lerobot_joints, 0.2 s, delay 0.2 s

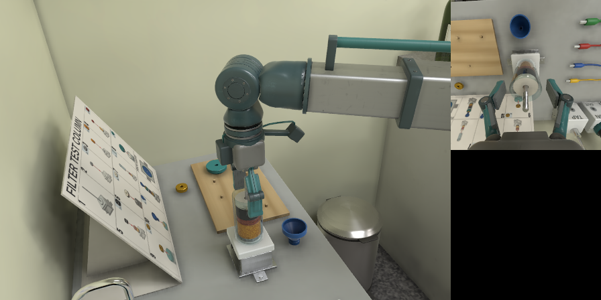R joints -61 93 112 112 0 -93 -29, 385 596 156, 0 0 -100, -100 0 0, 76. Torso joints 654. Camera -158 760 600, 84 -20 -51, -28 -96 -8
{"j1.pos": -60.6, "j2.pos": 93.3, "j3.pos": 111.7, "j4.pos": 111.7, "j5.pos": 0.1, "j6.pos": -93.0, "j7.pos": -29.2, "grip.pos": 79, "t1.pos": 654.3}

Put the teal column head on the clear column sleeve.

{"j1.pos": -59.6, "j2.pos": 94.4, "j3.pos": 107.6, "j4.pos": 107.6, "j5.pos": 0.1, "j6.pos": -94.1, "j7.pos": -30.2, "grip.pos": 79, "t1.pos": 654.4}
